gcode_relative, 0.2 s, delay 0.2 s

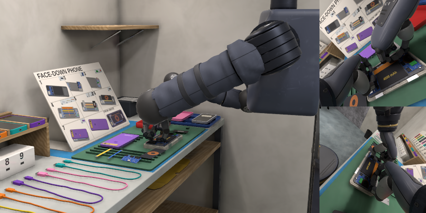R 450 -236 870, 1 7 -100, 14 99 7, 0, tips 17 41 106, 19 50 107, 7 46 60, -10 44 54, -23 43 49. L 459 -144 869, 7 -1 -100, -99 14 -7, 3, tips 17 -35 106, 18 -61 108, 7 -44 71, -10 -40 63, -21 -39 57. Base. Camera 54 1215 1291, 27 -94 -20, -96 -27 0

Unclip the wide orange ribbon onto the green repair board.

T1 G91 G1 X0.0 Y0.0 Z0.0 A0.0 B0.0 C0.0 S0.5
T1 M100 (middle) 0.5 -1.2 4.1
T1 M100 (ring) 0.2 -2.1 3.8
T1 M100 (little) 0.4 -1.5 3.0
T2 G91 G1 X-0.1 Y0.7 Z3.5 A0.0 B0.0 C0.0 S0.0
T2 M100 (middle) 0.0 0.0 -1.8
T2 M100 (ring) 0.1 0.0 -1.7
T2 M100 (little) -0.2 -0.2 -1.3
